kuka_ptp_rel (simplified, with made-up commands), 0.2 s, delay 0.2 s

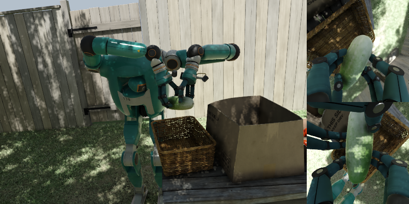R joints 141 14 -92 80 109 -57 126, 411 254 920, 9 32 -94, 84 -53 -10, 56, tips 0 -35 146, 12 40 146, -12 37 147. L joints 10 95 28 132 -90 65 26, 444 300 926, 46 -28 -84, 79 -31 53, 53, tips 0 34 145, 12 -32 146, -12 -41 147. Torso joints 381. Camera 1343 324 1207, -94 -16 -29, -14 98 -10

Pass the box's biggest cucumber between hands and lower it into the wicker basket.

R: GRIP(37.0)
L: PTP_REL {A1 -0.07, A2 -0.12, A3 0.05, A4 -0.01, A5 -0.05, A6 0.05, A7 -0.10}
L: GRIP(48.3)
L: SET_thumb({thumb_x 0.0, thumb_y 30.7, thumb_z 10.4})
L: SET_index({index_x 0.0, index_y -24.5, index_z 6.6})
L: SET_middle({middle_x 0.0, middle_y -29.1, middle_z 7.0})
